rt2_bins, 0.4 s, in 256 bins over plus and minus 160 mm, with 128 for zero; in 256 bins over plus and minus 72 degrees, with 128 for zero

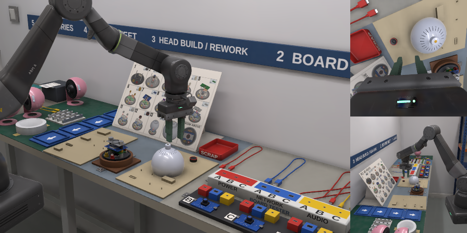R 496 -391 92, -1 1 -100, -90 43 1, 35. Base. Camera -630 -959 596, 84 43 -33, 45 -89 1

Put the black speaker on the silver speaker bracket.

0 148 88 90 128 128 159 175 128 128 128
